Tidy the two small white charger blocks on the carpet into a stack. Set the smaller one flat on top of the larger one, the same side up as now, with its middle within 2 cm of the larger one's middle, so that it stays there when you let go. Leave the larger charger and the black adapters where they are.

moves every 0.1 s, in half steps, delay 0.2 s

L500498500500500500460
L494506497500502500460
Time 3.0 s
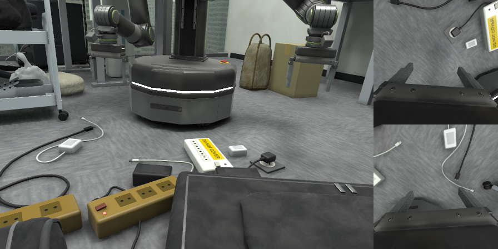C521 R434553490500600500403500525110e453515558 L602545462500600500403500525110e623481532

L483516494498504500460
L472528489495510505500
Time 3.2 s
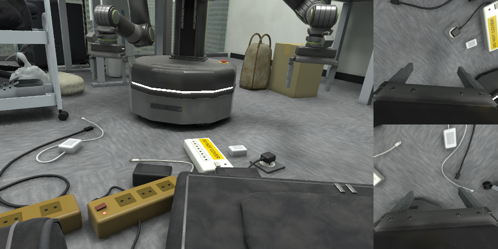C521 R434553490500600500403500525110e453515558 L602546462500600500403500526110e622482531

L465538482491518509460
L463540483489524511465
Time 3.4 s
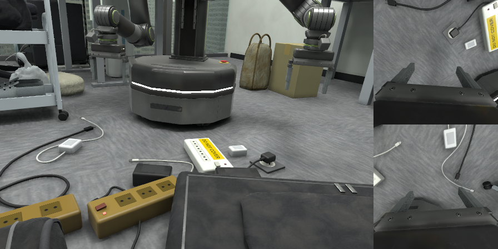C521 R434553490500600500403500525110e453515558 L599549461498600499404499529089e619486531

L466538486487528512500
L466534490485530512500
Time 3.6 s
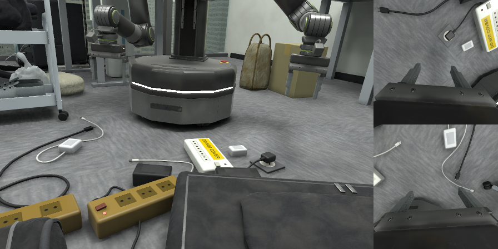C521 R434553490500600500403500525110e453515558 L594555458492600494409495540054e615490532

L467534492485530512500
L467534496486530514500
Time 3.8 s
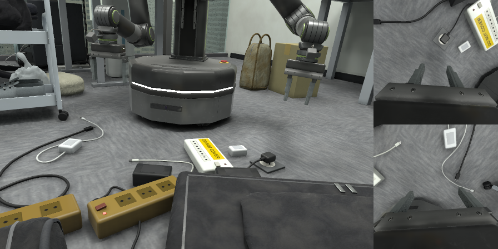C521 R434553490500600500403500525110e453515558 L591558457488599491413494548054e613492533

L469534498486528514500
L470534500485528512500
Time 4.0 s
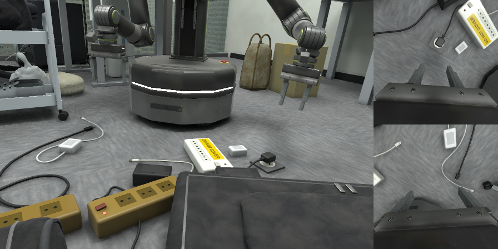C521 R434553490500600500403500525110e453515558 L588562457482598488419492558054e610495534

L468536502485530512500
L469536506488530514500
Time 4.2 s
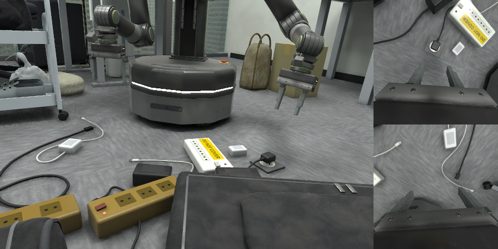C521 R434553490500600500403500525110e453515558 L584566456476596485426492567054e608497535

L471534508488530514500
L471532510485530512500
